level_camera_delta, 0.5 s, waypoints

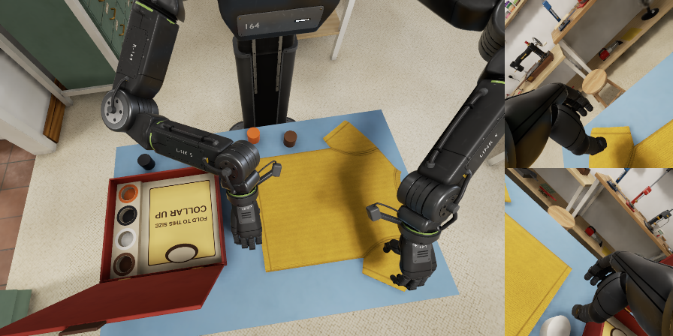R -21 618 114, -1 100 0, 13 0 -99, 41, tips 12 13 104, 18 66 105, 3 66 105, -10 67 102, -23 68 91. L 276 596 33, 0 100 1, -13 -1 99, 44, tips 13 -12 104, 18 -68 105, 3 -68 105, -10 -68 102, -23 -70 92. Base. Camera 1529, -4 91 40, 100 4 0

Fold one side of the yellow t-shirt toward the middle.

R562563444500500499501t500500500i500500500m500500500r500500500 L550586480500500500501t500499500i500500500m500500500r500500500l500499500 B500500500
